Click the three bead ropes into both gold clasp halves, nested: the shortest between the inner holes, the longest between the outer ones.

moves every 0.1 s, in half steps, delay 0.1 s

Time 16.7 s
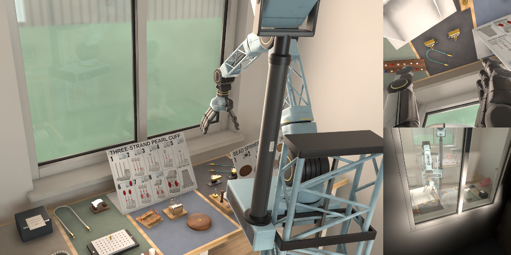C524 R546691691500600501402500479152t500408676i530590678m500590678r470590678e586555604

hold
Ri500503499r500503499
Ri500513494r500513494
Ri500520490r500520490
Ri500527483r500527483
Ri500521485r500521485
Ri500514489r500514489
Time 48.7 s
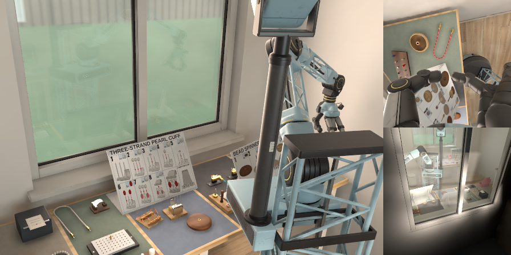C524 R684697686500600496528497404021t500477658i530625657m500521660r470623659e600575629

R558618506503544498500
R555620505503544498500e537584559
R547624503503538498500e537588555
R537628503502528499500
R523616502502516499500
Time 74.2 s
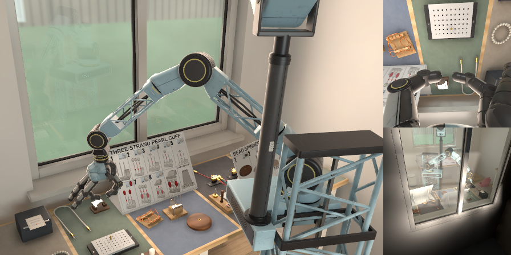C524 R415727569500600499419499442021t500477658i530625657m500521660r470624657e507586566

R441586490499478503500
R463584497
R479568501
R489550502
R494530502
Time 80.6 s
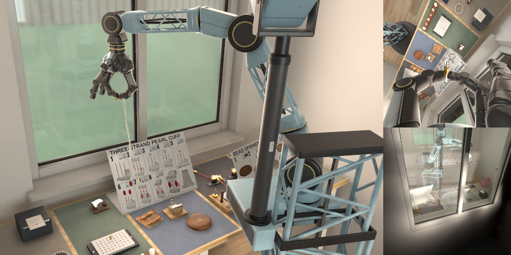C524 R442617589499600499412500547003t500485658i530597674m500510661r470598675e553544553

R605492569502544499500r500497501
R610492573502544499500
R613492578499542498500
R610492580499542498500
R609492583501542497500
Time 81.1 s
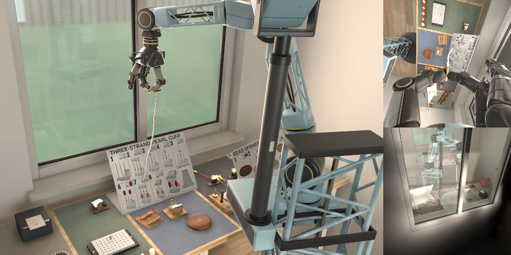C524 R470615608499600499438500578002t500485659i530596676m500510661r470595676e572536551

R607492584501544497500
R605492587502544499500
R601494592502544499500
R596496596499544498500
R588498598499544498500
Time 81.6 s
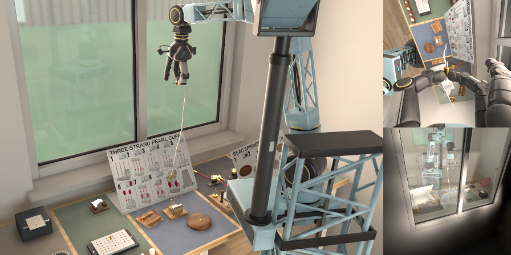C524 R498613632499600500474500596002t500485659i530596676m500510661r470595676e582534552

R581502602501546497500e494504520
R576508606502548499500e485508528
R568514608502548499500
R561518615502548499500
R555524617502548499500
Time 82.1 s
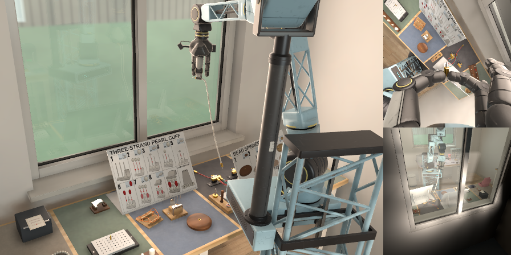C524 R518616660500600500517501598002t500485659i530595676m500510661r470595676e578537561

R547528615500546500500
R538530613500544500500
R531532613502544499500
R525534610502544499500
R520532603502540499500
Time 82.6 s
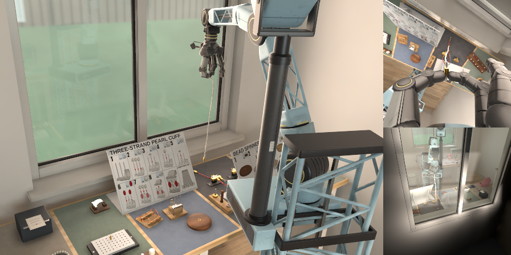C524 R528624690500600499556501583002t500485659i530595676m500510661r470595676e568547582

R516530596503536501500
R512526587503532501500
R509522577503526501500
R506518570502522499500
R504514559500518500500
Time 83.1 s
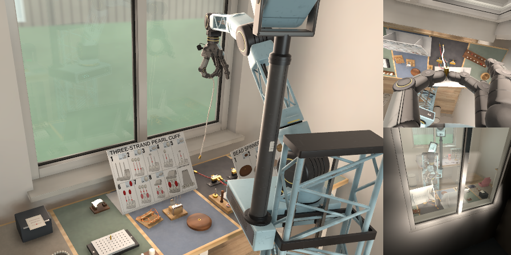C524 R531630713500600499577500564002t500485659i530595676m500510661r470595676e562560601

R503510550501514502500
R503508538503510501500
R504504521
hold
hold
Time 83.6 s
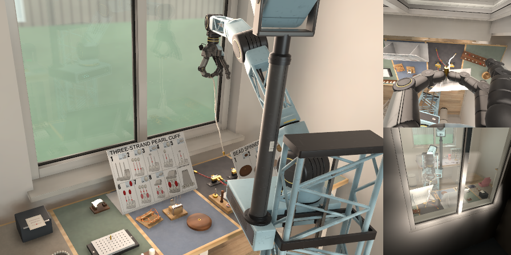C524 R532632721500600500581500558002t500485659i530595676m500510661r470595676e561567609

hold
hold
hold
R500500500
hold
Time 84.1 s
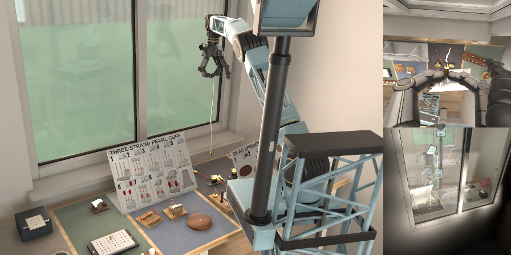C524 R532632721500600500581500558002t500485659i530595676m500510661r470595676e561566608

hold
hold
hold
hold
hold
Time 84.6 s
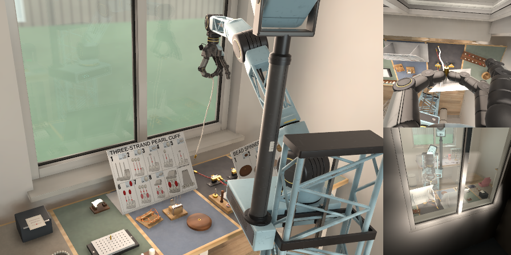C524 R531632721500600500581500558002t500485659i530595676m500510661r470595676e561566608

hold
hold
hold
hold
hold
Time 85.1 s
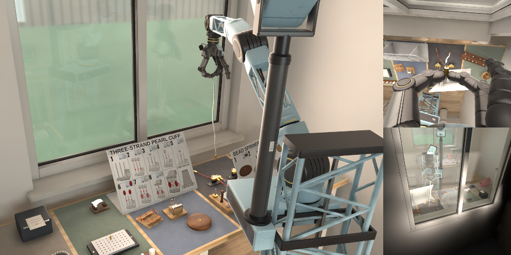C524 R532632721500600500581500558002t500485659i530595676m500510661r470595676e561566608

hold
hold
hold
hold
hold
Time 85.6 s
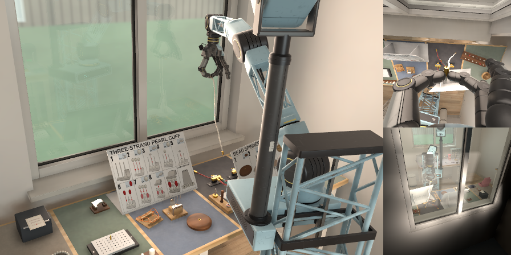C524 R532632721500600500581500558002t500485659i530595676m500510661r470595676e561566608

hold
hold
hold
hold
hold
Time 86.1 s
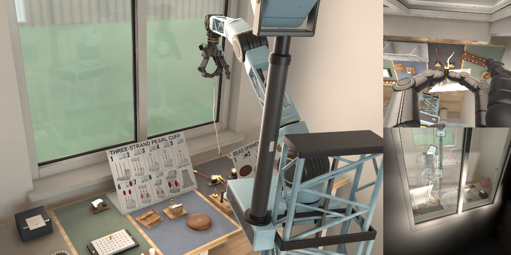C524 R532632721500600500581500558002t500485659i530595676m500510661r470595676e561566608

hold
hold
hold
hold
hold
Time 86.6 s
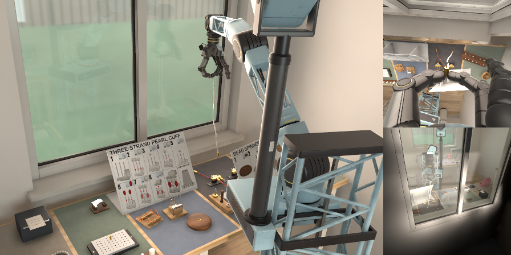C524 R532632721500600500581500558002t500485659i530595676m500510661r470595676e561566608

hold
hold
hold
hold
hold
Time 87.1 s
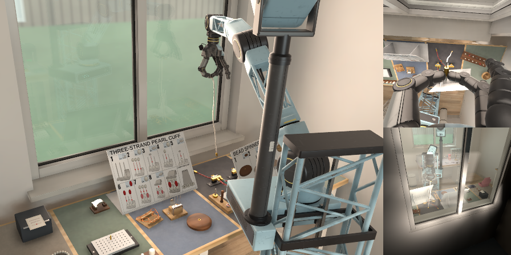C524 R532632721500600500581500558002t500485659i530595676m500510661r470595676e561566608

hold
hold
hold
hold
hold
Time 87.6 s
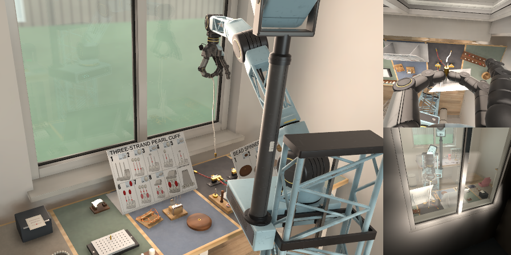C524 R532632721500600500581500558002t500485659i530595676m500510661r470595676e561566608

hold
hold
hold
hold
hold
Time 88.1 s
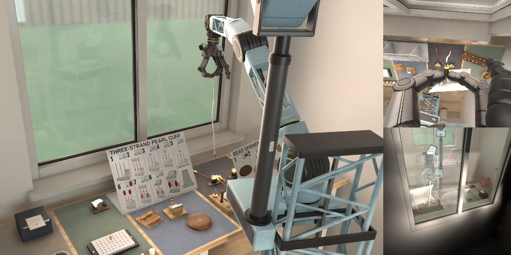C524 R532632721500600500581500558002t500485659i530595676m500510661r470595676e561566608

hold
hold
hold
hold
hold
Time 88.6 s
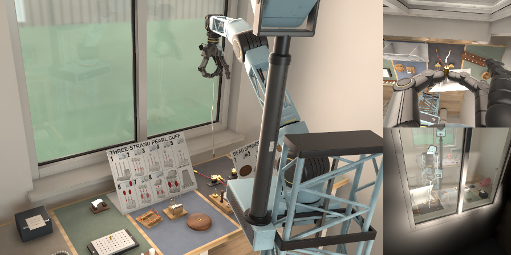C524 R532632721500600500581500558002t500485659i530595676m500510661r470595676e561566608

hold
hold
hold
hold
hold
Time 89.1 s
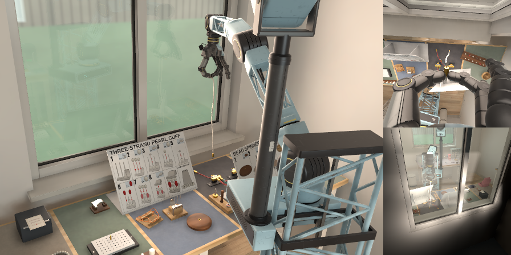C524 R532632721500600500581500558002t500485659i530595676m500510661r470595676e561566608

hold
hold
hold
hold
hold
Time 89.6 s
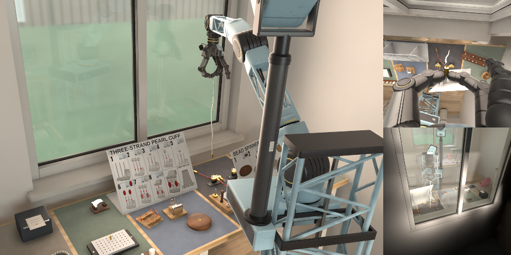C524 R532632721500600500581500558002t500485659i530595676m500510661r470595676e561566608

hold
hold
hold
hold
hold
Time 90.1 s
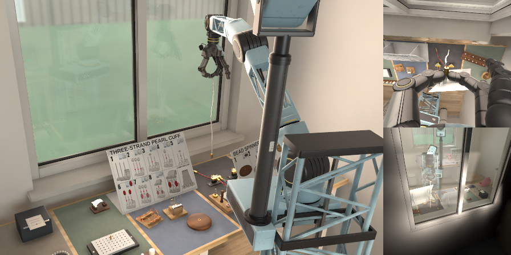C524 R532632721500600500581500558002t500485659i530595676m500510661r470595676e561566608

hold
hold
hold
hold
hold
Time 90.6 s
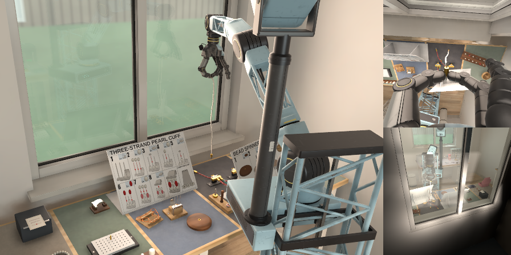C524 R532632721500600500581500558002t500485659i530595676m500510661r470595676e561566608

R501502497
R507512489
R514524477
R520538461502500499500e497468457
R527554450
R533572436502500496500
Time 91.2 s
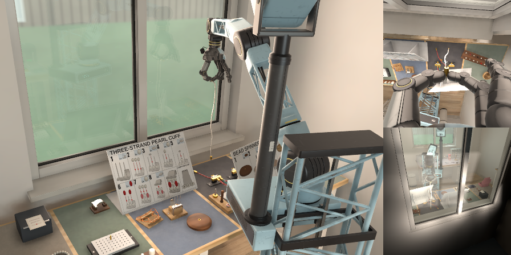C524 R535639715500600501581499558002t500485659i530595676m500510661r470595676e561560600

R543586430503500493500
R547594428503500493500
R546598431504500495500
R550600437504500495500
R550600440503500493500
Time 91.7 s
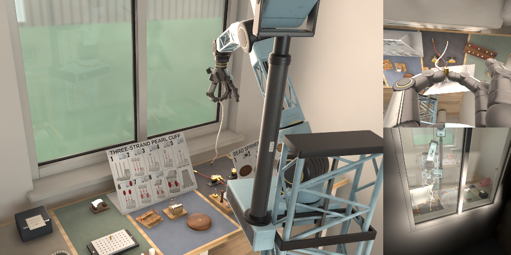C524 R546663697504600504581495558002t500485659i530595676m500510661r470595676e564551588

R550600440503502493500
R548602441503500493500
R546604442506500494500
R543606444506500494500
R534610450507500489500
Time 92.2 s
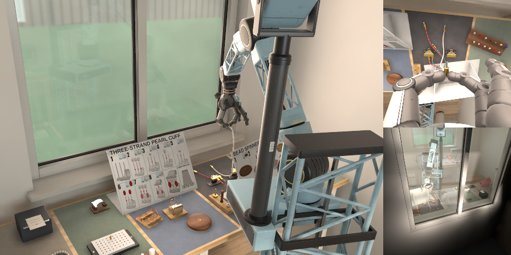C524 R559691682509599507581488558002t500485659i530595676m500510661r470595676e563551586

R529616456509500485500
R516622462514500481500
R507624462517500478500
R488618455517502475500e375578496
R470608445517500475500e371582480
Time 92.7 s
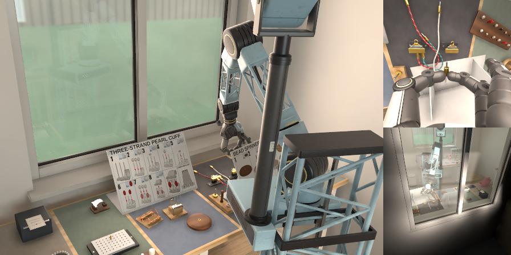C524 R565722671524595517577470556002t500485659i530595676m500510661r470595676e540565589

R451586434516500480500e375576451
R436566425514500481500e383568427
R429554424513500483500e394566418
R430554431511500484500e403568417
R454550461510500489500e429564448
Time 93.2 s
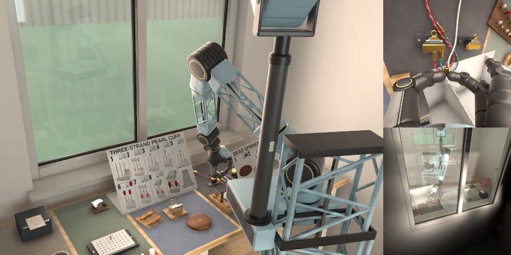C524 R551742653540587528571451551002t500485659i530595676m500510661r470595676e512583573

R485544495e461550491
R505536516e484534520
R510526515e493522523
R503514508e499512513
Re500504504
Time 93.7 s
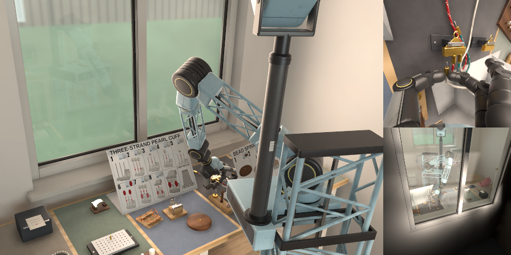C524 R548751652543585531569447549002t500485659i530595676m500510661r470595676e506592574

hold
hold
hold
R499498506
R495498510
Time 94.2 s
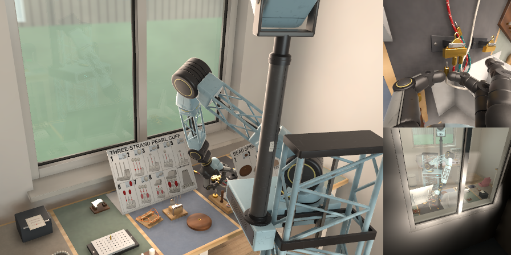C524 R547751653543585531569447549002t500485659i530595676m500510661r470595676e506592574

R493498511
R494500509
R494500509
R494500509
hold
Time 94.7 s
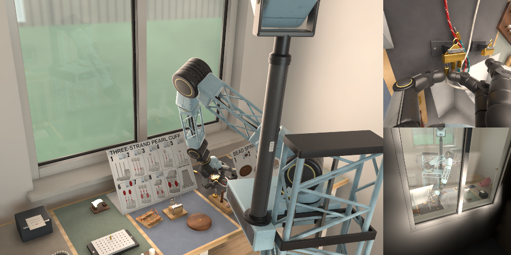C524 R546751655543585531569447549002t500485659i530595676m500510661r470595676e506593576

hold
hold
R494498509
R490498514
R489500516
R488500515
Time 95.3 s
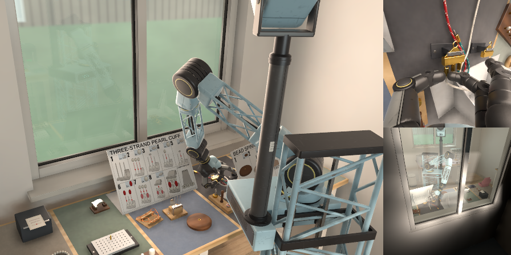C524 R545751656543585531569447549002t500485659i530595676m500510661r470595676e507593577

R488498515
R488498515
hold
hold
R498500504
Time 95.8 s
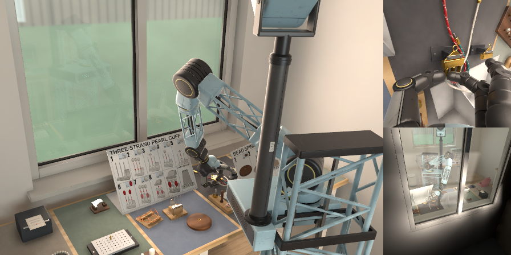C524 R544751658543585531569447549002t500485659i530595676m500510661r470595676e507593577

R501500497
R502500496
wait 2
R500500500
R498500501t500512492i500499500m500482488
Rt500504498m500493497
